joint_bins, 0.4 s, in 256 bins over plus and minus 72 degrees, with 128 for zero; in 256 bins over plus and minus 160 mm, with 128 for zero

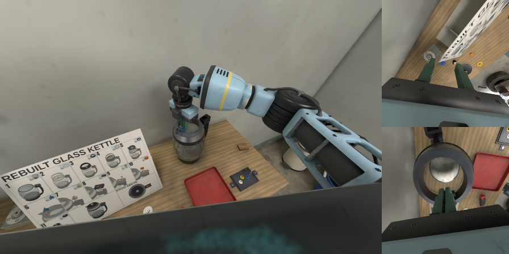R joints 91 13 -81 80 -99 96 -63, 491 -31 234, 1 -1 -100, -78 -63 0, 3. L joints 93 92 -75 110 94 -100 -26, 322 515 303, -2 0 -100, -70 -71 1, 46. Torso joints 513. Base. Camera 98 -10 639, 69 -8 -72, -12 -99 0

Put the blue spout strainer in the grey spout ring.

127 128 127 128 127 127 128 1 128 128 128 128 128 128 128 108 128 128 128 128
